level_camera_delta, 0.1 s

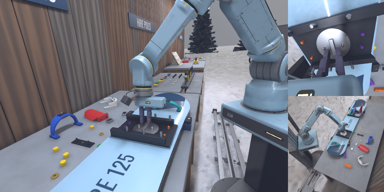R -18 240 478, -7 98 -16, -92 0 39, 15. Base. Camera 325, -2 30 95, 100 7 0

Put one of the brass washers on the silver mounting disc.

R498494500500499500500 B500500500
